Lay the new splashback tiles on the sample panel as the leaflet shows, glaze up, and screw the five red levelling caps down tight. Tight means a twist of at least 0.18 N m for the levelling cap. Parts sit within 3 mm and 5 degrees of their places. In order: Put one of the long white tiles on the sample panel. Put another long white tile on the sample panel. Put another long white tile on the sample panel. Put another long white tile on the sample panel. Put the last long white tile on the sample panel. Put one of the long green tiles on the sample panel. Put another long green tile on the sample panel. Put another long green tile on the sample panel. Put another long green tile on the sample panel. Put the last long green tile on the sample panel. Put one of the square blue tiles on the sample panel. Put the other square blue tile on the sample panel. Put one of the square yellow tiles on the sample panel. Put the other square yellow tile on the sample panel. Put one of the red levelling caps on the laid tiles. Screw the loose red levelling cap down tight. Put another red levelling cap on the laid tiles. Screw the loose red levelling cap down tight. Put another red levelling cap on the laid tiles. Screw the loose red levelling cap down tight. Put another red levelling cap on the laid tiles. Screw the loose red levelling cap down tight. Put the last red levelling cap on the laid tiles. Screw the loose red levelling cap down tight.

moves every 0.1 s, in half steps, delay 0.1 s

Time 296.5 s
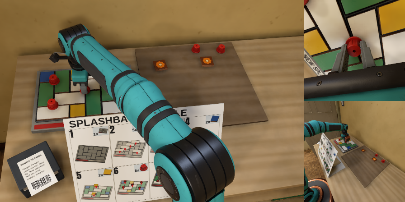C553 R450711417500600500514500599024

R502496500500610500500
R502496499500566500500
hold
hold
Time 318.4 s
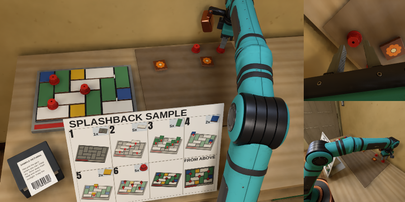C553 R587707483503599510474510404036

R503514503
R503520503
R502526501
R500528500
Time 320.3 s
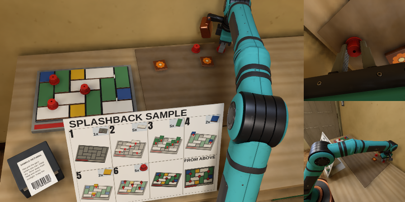C553 R587715484502600510474510404024

R497448497
R499434496
R499436498
R499446498
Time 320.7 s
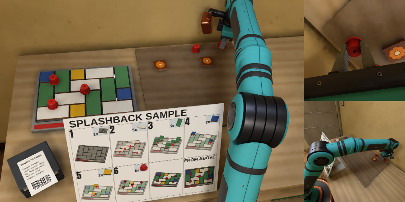C553 R587707484502599510474510404024

R499464498
hold
hold
hold
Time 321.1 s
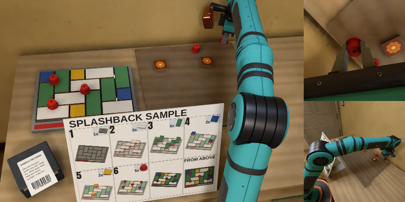C553 R587703484502600510474510404024

hold
R498486499
R495474495500498500500
R481458484500490500500
R461450471500478500500
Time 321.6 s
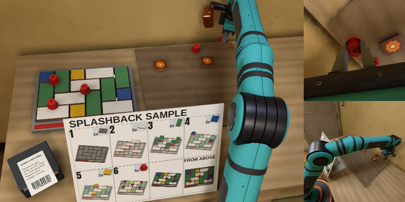C553 R587701483502600510475510404024

R429450448500460500500
R400458428498446500500
R375470410496432501500
R362482400496424500500
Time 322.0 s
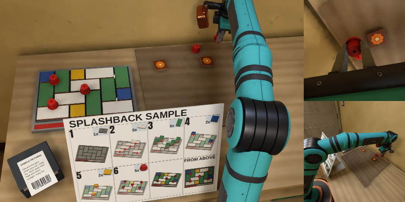C553 R574694474500600509500509400024

R354492396496420500500
R352496392496418500500
R352496391494416499500
R351496390494416498500
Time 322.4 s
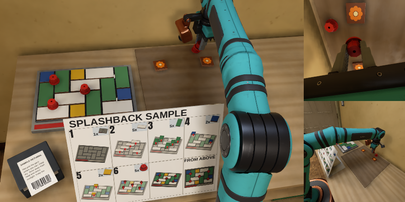C553 R552694459498600507542507409024

R352496392495416497500
R351498391496416500500
R352498391496416499500
R353498391496416499500
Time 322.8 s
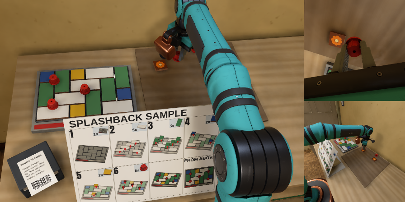C553 R529694442497600503577505436024

R351496392497418497500
R351498392498418497500
R352498393498416496500
R355502392497416497500
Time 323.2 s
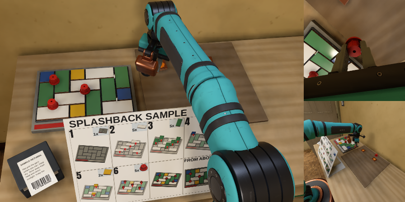C553 R506694426498600501597502475024

R360510397497420497500
R370524404498426498500
R394542423500440498500
R422554442500454500500
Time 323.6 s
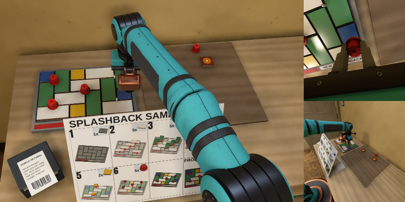C553 R486697411500600500599500516024

R451554464500472500500
R474544480
R490528489
R497512495
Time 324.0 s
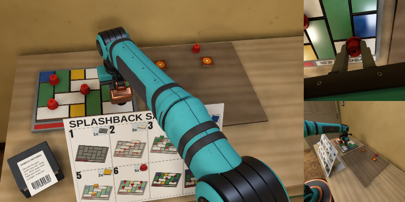C553 R480704407500600500596500527024

hold
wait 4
R504498499
hold
hold
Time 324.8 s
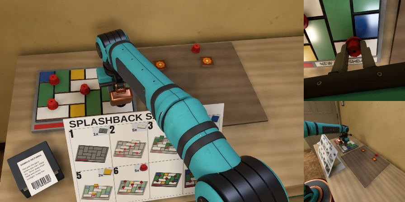C553 R480705407500600500596500528024

hold
hold
R501504498500498500500
R501512498
R500518500
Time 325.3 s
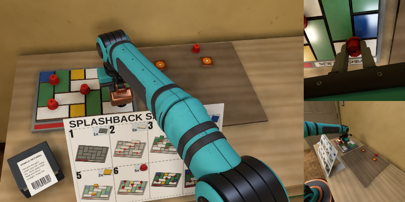C553 R480706407500600500596500528024

R502520501
R502516499
R502512499500508500500
R501506498500546500500
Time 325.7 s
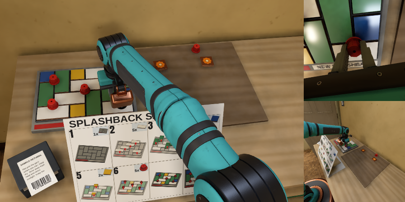C553 R480709407500600500596500528024

R501502498500592500500
R500500498500628500500
R500500498500646500500
R502500500500652500500
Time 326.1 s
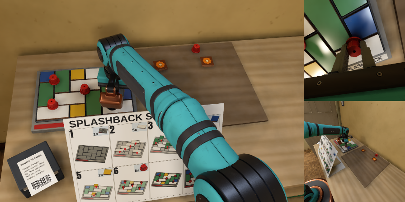C553 R480709407500600500596500473024

R502500499500656500500
R502500499500656500500
R502500499500656500500
R501500498500656500500
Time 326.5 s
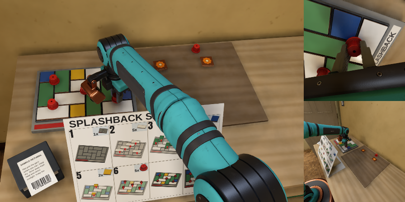C553 R480710407500600500545500411024

R501500498500658500500
R502500499500658500500
R502500498500656500500
R502500498500656500500
